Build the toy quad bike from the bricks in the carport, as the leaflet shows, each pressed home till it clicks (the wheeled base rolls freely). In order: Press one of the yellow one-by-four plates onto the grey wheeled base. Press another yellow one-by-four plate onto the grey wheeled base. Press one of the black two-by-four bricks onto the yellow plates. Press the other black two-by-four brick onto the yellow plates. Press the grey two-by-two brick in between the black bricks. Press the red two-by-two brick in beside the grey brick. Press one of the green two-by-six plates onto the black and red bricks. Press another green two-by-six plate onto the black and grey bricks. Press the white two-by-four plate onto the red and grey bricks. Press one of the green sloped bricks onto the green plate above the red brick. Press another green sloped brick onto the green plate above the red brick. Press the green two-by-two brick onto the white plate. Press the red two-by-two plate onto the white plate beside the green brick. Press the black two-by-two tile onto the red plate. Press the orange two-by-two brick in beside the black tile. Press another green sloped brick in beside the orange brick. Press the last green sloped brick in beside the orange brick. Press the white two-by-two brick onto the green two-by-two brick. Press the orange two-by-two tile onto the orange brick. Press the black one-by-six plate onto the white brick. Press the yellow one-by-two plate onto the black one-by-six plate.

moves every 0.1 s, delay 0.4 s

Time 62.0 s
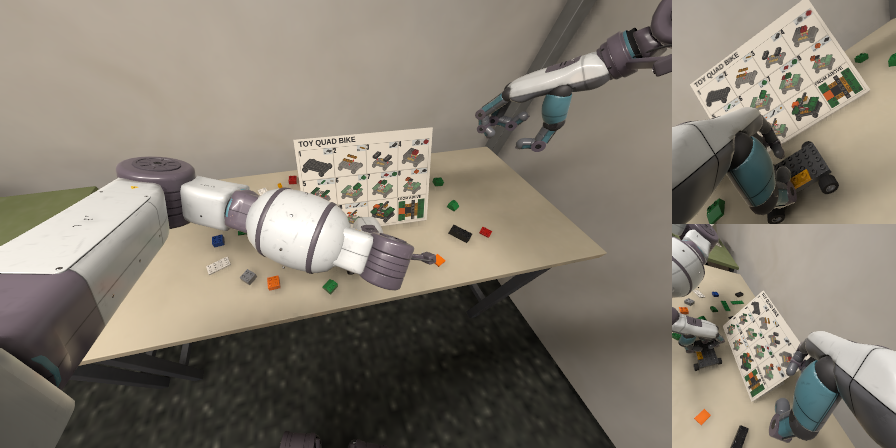C552 R596569360500600500424500564026t524526633i525590635m509555593e667523245 L524639338497599516516516403005t525462630i528427631m508445589e419575330 E506551

R509537503499469500500e486513532 L443500507497516501500
R509535502499469500500e485513531 L443499509497515501500
R509535502499468499500e483513532 L443500509497515501500
R509536503499468498500e481512533 L443500510498516501500
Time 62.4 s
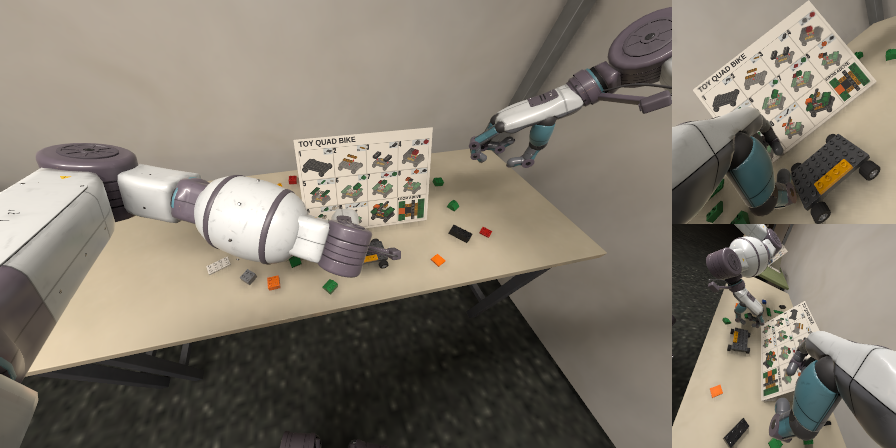C552 R599583361500600501403500525026t524526633i525590635m509555593e664528254 L508635341497599515500515401013t524466633i526418635m508446592e397564325 E506551

R508536503499468498500e480512532 L445500515498517501500
R508535503499469498500e479513532 L447500521497518501500
R508532503499471498500e480512528 L452499530497518501500
R508529502499474498500e482510524 L458500538497519501500
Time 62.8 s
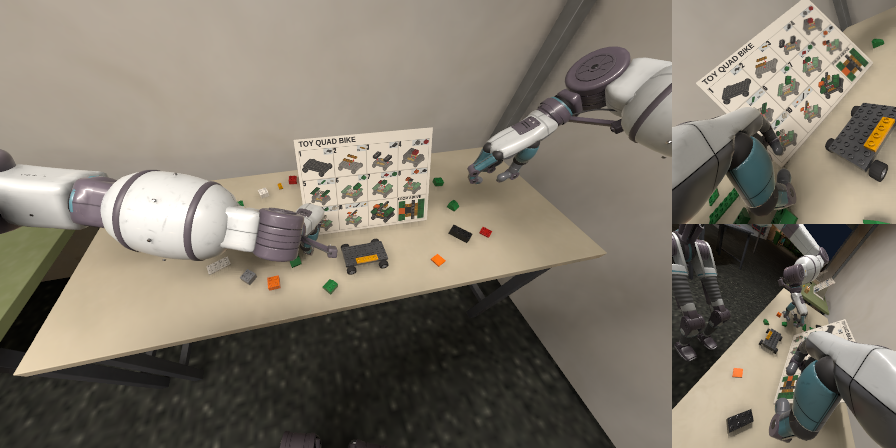C552 R603598362499600500402499480026t524526633i525590635m509554593e659534266 L485635344498599512478511403013t524466633i526418635m508446593e368554307 E506551

R506522502500480498500e487506516 L466500546497518501500
R504515502500486499500e490504513 L474499552497517500500
R503510501500491499500e494501507 L483499554498516500500
R503507501500493499500 L489499556498515500500
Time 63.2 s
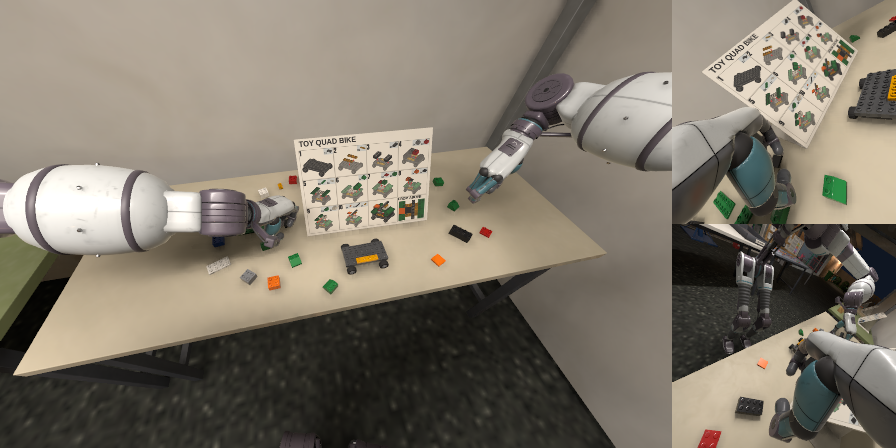C552 R606611363499600500419499441026t524526633i525590635m509555593e651539278 L464635352498600509455507411013t524466633i526418635m508446593e350545287 E506551

R502504501 L492499555498514500500
L493499554499513500500e522500528
L493500553499512501500e522517527
R500499499500500499500 L494501554499513501500
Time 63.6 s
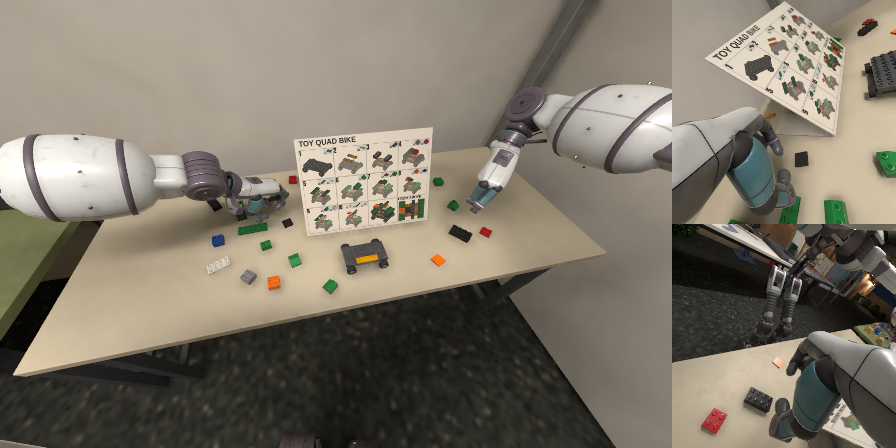C552 R608619364499600500434499425026t524526633i525590635m509555593e647541284 L453635372499600505434503425013t524466633i526418635m508446593e350537288 E506551

L497502555498514500500
L501500556499514500500
L507502551499512500500e541520534
R500501500 L512503544500510500500e542516532
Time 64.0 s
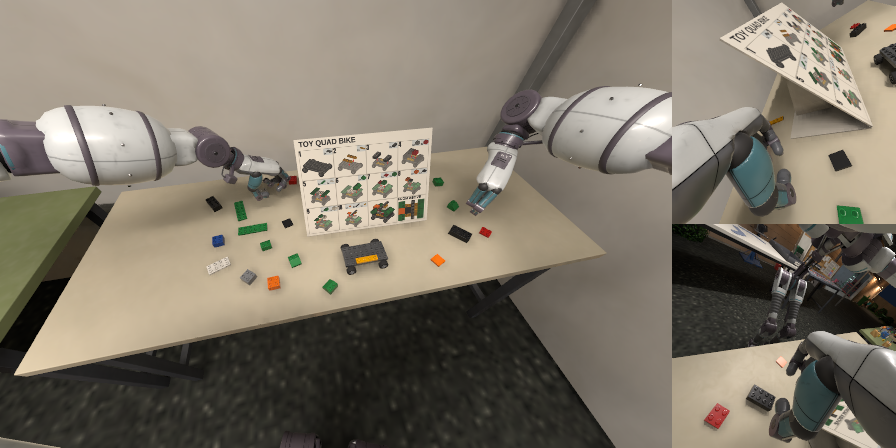C552 R608620364500600500437500422026t524526633i525590635m509554593e646541285 L450635394499600503421501439013t524466633i526418635m508446593e359537300 E506551

L520504535500508500500e542513529
L525506526500506501500e539511525
L531505518e533507520
L534505511501501501500e526504515
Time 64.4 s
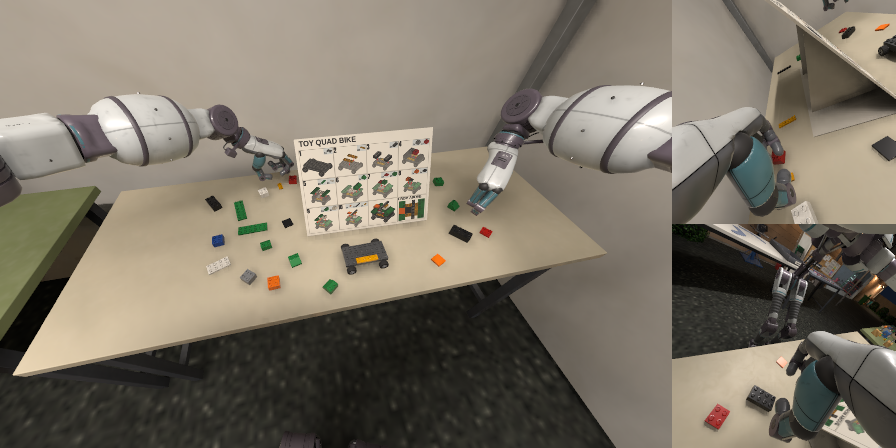C552 R609620364501600500437500422026t524526633i525590635m509555593e646541284 L451635416500600500411500455013t524466633i526418635m508446593e374547313 E506551

L536505506e523502513
L537506504e522502511
L537507503e522503510
L536510501500500500500e521504508
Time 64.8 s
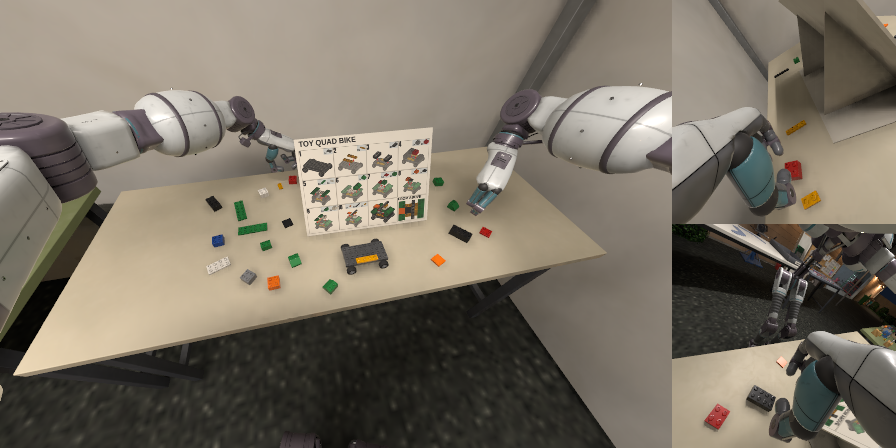C552 R608620364501600500437500422026t524526633i525590635m509555593e646541284 L460637428500600499407500463013t524466633i526418635m508446593e390552324 E506551

L529511496e514504506
L521512491e505504502
L511509492e499502499
hold
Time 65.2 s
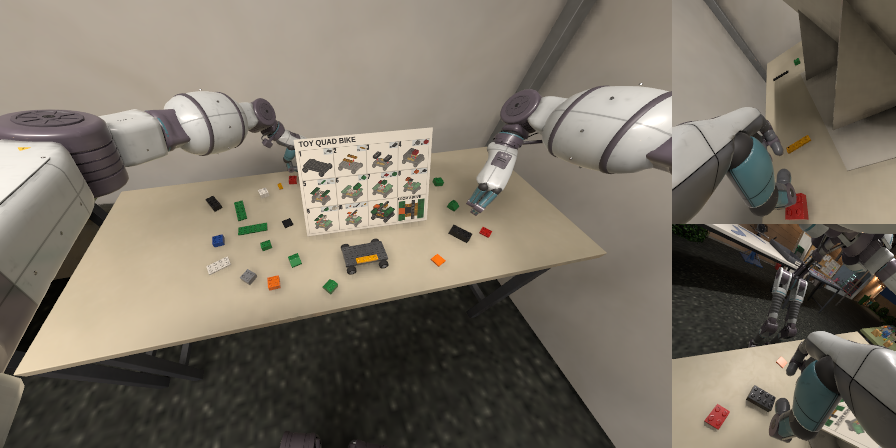C552 R608620364501600500437500422026t524526633i525590635m509555593e646541285 L475639430500600500407500464013t524466633i526418635m508446593e400553329 E506551

hold
hold
L507508503
L513515506500501500500
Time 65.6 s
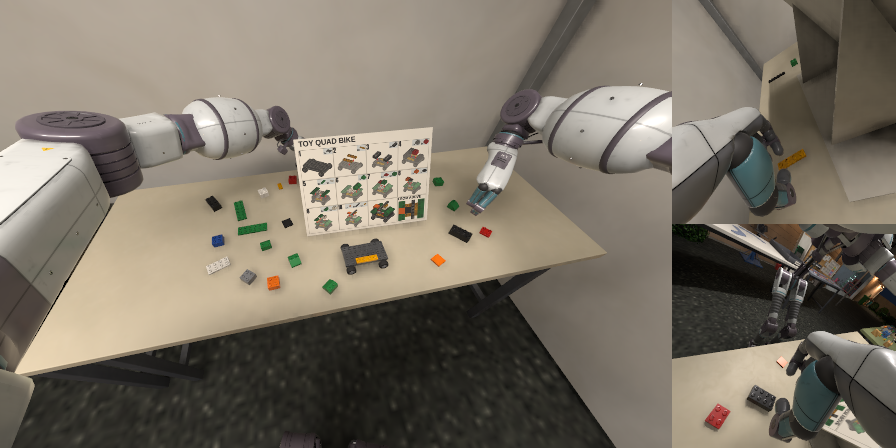C552 R608620364500600500437500422026t524526633i525590635m509555593e646541284 L484644427499600500407499464013t524466633i526418635m508446593e404555330 E506551

L515518506
L510514505
L506511503
L502510501
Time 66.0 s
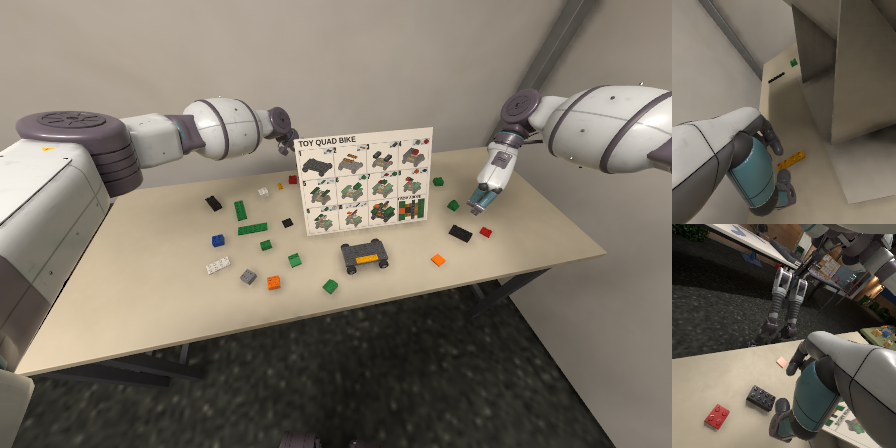C552 R608620364501600500437500422026t524526633i525590635m509555593e646541284 L485644428500600500407500463013t524466633i526418635m508446593e405555330 E506551

L500510500
L501510500
L501510500
L500509500e504503500
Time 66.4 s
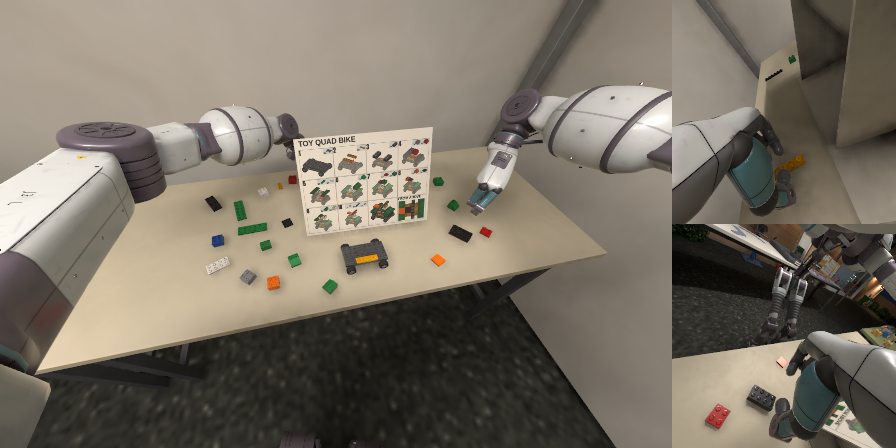C552 R608620364500600500437500422026t524526633i525590635m509554593e646541284 L490650430500600500407500464013t524466633i526418635m508446593e411560332 E506551

L499509499e502502500
Li499498502e501503500
hold
hold
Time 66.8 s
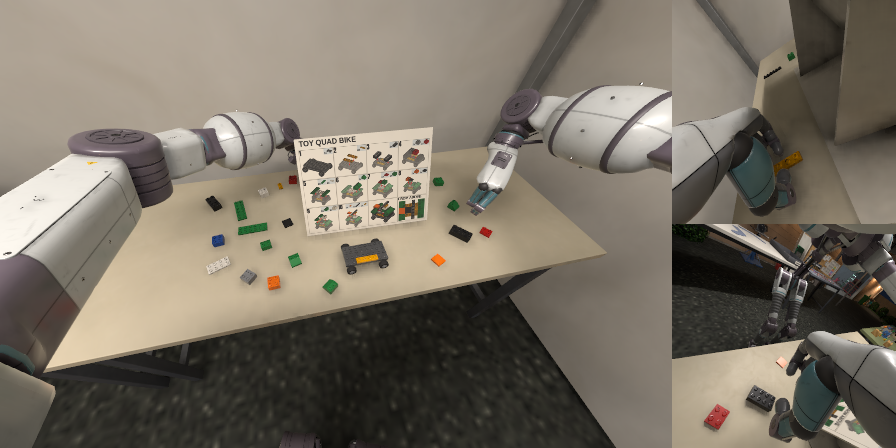C552 R608620364501600500437500422026t524526633i525590635m509555593e646541284 L491654430500600500407500464013t524466633i526419634m508446593e413563332 E506551

L499507499t501499501i500499502
L499505499t500495501i500503502
L499503498
L499502498t500496500i500504501
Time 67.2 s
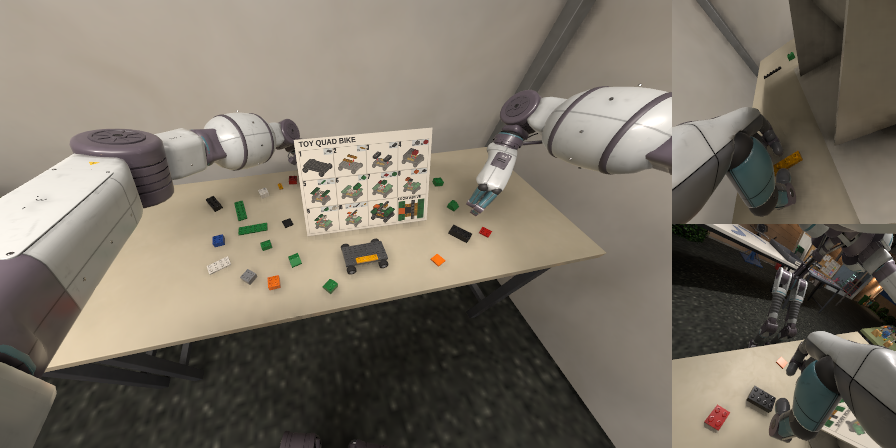C552 R608620364501600500437500422026t524526633i525590635m509555593e646541285 L490654430500600500407500464013t524465633i526419634m508446593e413563332 E506551

L498502498500500500500i500504501
Li500504501
Lt500498500i500505500
Lt500497500i500505500
Lt500496500i500505500
